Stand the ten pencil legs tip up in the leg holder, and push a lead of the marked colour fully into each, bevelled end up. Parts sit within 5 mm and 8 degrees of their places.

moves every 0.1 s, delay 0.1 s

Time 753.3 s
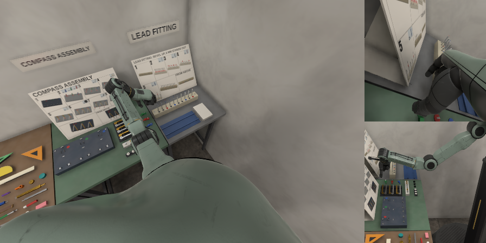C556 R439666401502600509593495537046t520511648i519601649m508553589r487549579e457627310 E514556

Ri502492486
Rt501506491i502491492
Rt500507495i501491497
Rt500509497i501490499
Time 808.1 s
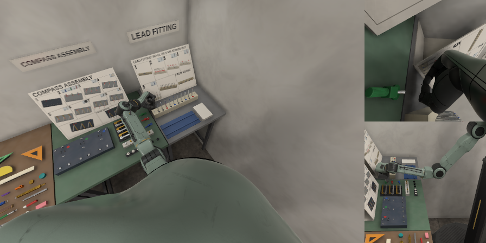C556 R449674407568570522488481597000t522547629i525563630m508553578r487551569e466643294 E514556

R500495500500499500500
R500490500500498500500
R500483499500496499500
R500477499501495499500
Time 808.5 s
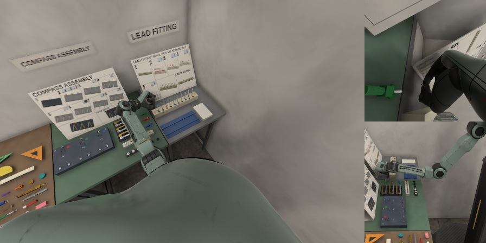C556 R449672407567570523487481597000t522547629i525563630m508553578r487551569e467643293 E514556

R500474499501494498500
R500474498500493498500
R500477497500492499500
R501479497501491499500
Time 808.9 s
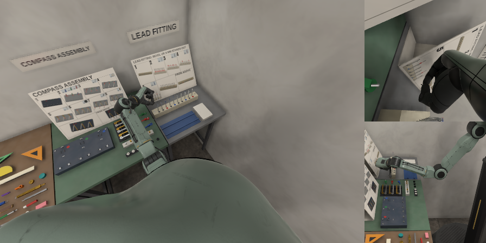C556 R449661406566569530477481595000t522547629i525563630m508553578r487551569e468645292 E514556

R502484497501490498500
R503489496501490499500
R503491496501491499500
R503493496500491499500
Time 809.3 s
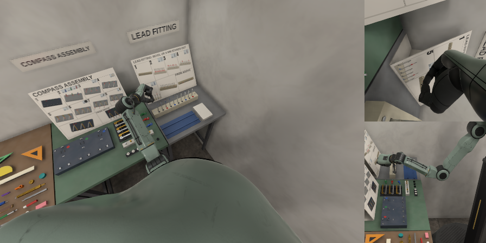C556 R449654405562567541463480591000t522547629i525563630m508553578r487551569e472648288 E514556

R503492496500490499500
R503493495501490499500
R503492496501490500500
R503492496500490500500
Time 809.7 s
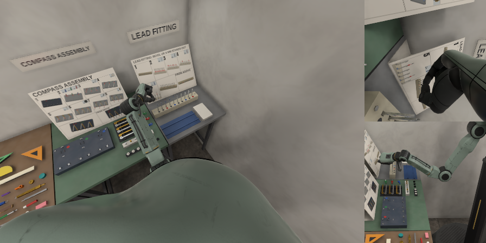C556 R450650404556566550449480584000t522547629i525563630m508553578r487551569e477651284 E514556

R502492496500490499500
R503493496500490499500
R503492496501490500500
R503492496501491500500
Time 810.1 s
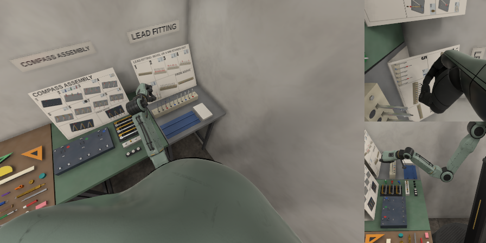C556 R451647402549565558436481575000t522547629i525563630m508553578r487551569e481653281 E514556

R503494495500491499500
R503496496500490499500
R503497496500491500500
R503499496500491500500
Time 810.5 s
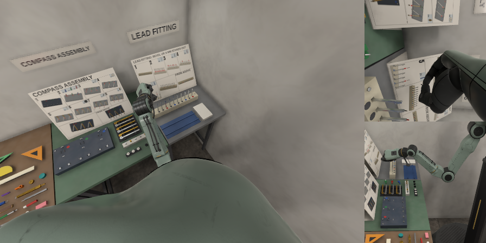C556 R452644401540564565426481564000t522547629i525563630m508553578r487551569e485655279 E514556

R503500496500491500500
R503501496500492500500
R504502496500492500500
R504502496500492500500
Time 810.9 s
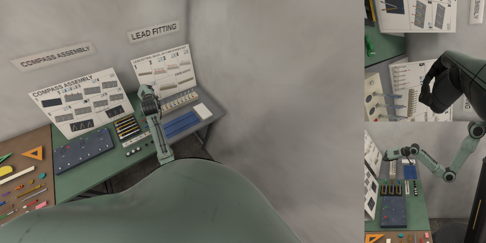C556 R453644399531564570418481554000t522547629i525563630m508553578r487551569e488656277 E514556

R503502496500492500500
R503502496500492500500
R503502496500491501500
R503502496499491501500
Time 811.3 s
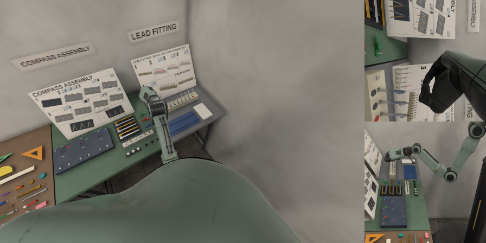C556 R454645397522563574412481543000t522547629i525563630m508553578r487551569e491657276 E514556

R503502496499492500500
R503502497500492500500
R503502496500492500500
R504502496500492500500
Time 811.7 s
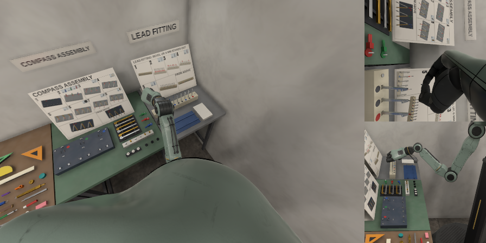C556 R454646396512564576407480531000t522547629i525563630m508553578r487551569e493657275 E514556

R503502496500491500500
R503502497500491500500
R503501497500492500500
R503502496500492500500
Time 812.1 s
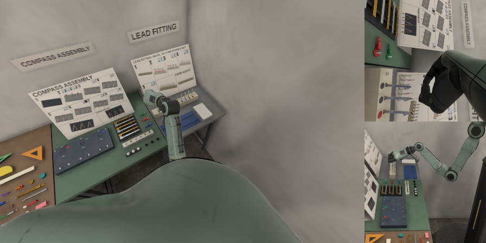C556 R455647394502564577404481519000t522547629i525563630m508553578r487551569e496658275 E514556

R503505496499494500500
R502507497499496500500
R502508498
R501508498500499500500
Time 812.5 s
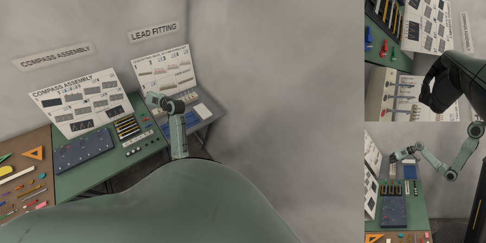C556 R456649392495564577402481509000t522547629i525563630m508553578r487551569e497658275 E514556

hold
hold
R500500500
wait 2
R501501501
R502502501
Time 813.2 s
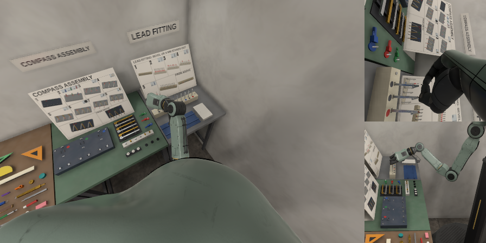C556 R456651392494564577402481509000t522547629i525563630m508553578r487551569e498658274 E514556

R502502501
R501502501
R500502500
hold
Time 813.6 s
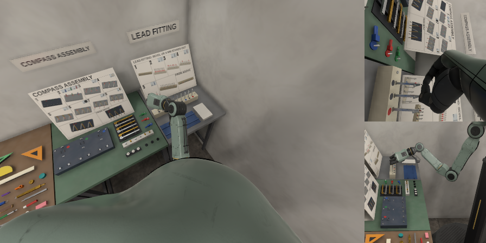C556 R457652392494564577402481509000t522547629i525563630m508553578r487551569e498658274 E514556

R500501500
hold
R500501500
hold
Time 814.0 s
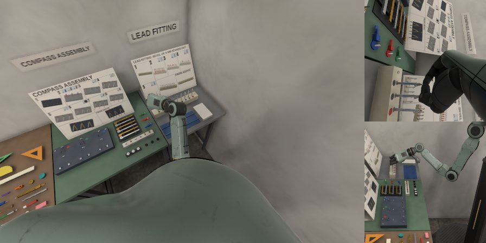C556 R457652392494564577402481509000t522547629i525563630m508553578r487551569e498658274 E514556

hold
hold
R500500499
hold
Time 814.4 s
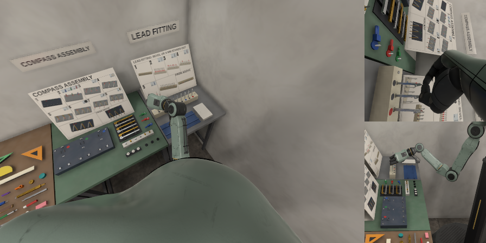C556 R457652392494564577402481509000t522547629i525563630m508553578r487551569e498658274 E514556

R499500499
R499500499
hold
hold
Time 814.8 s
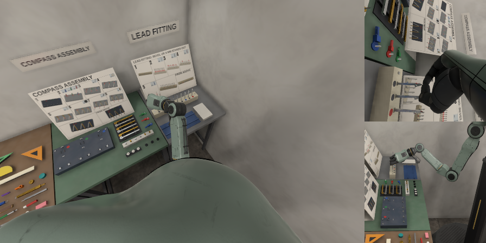C556 R457652392494564577402481509000t522547629i525563630m508553578r487551569e498658273 E514556

hold
R500500499505500500500
R500500498510500500500
R500500498512500499500
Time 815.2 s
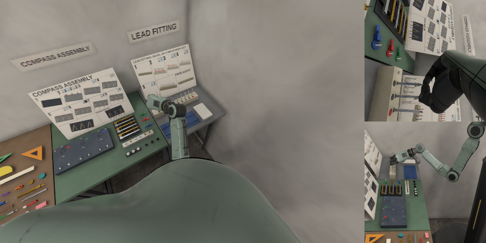C556 R457652392494560580402480508000t522547629i525563630m508553578r487551569e498659272 E514556

R500501498513500499500
R500501498514500500500
R500502498514500499500
R500502498514500499500
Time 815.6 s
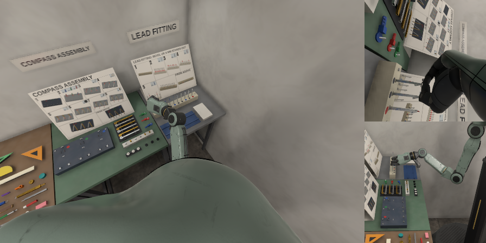C556 R457652391495543590402480504000t523548628i525562630m508553578r487551569e499661263 E514556

R501501498513500500500
R501500498508500500500
hold
hold
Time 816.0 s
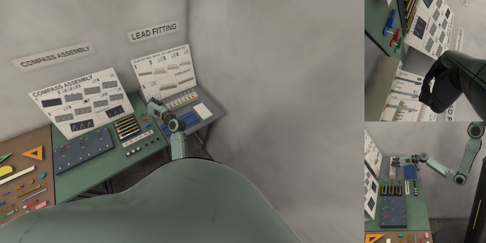C556 R457651391495529595402480501000t522548628i525562630m508553578r487551569e499662256 E514556

hold
hold
hold
hold
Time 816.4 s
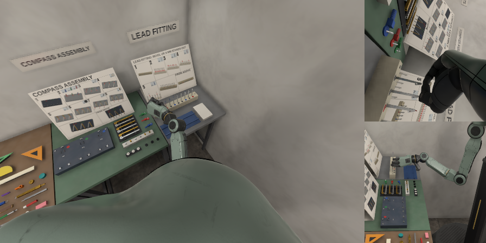C556 R457651391495529595402480501000t522548628i525562630m508553578r487551569e499662256 E514556

R500493500
R500487500500501500500
R498485501499504500500
R495487502498507500500
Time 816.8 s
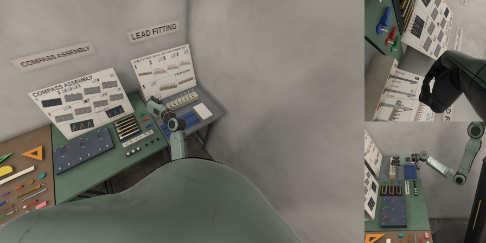C556 R457648391496530595402481502000t522548628i525562630m508553578r487551569e499662257 E514556

R493491502497510501500
R492496502496512502500
R492498501496513502500
R492498501496513501500
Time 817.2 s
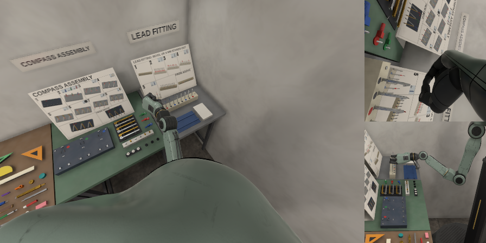C556 R454645392511535593404479519000t522548628i525562630m508553578r487551569e497661258 E514556

R492498502497512501500
R492498503497513501500
R492499503496513501500
R491499503496514502500
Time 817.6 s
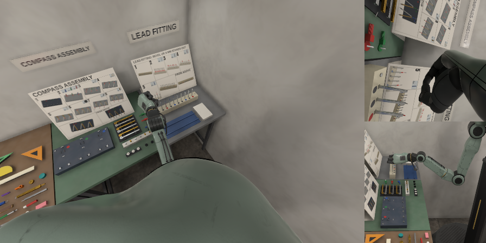C556 R452644393528540587410479538000t522548628i525562630m508553578r487551569e494661260 E514556

R491499504495516502500
R490501506495517502500
R489507510495520504500
R488513514494523505500
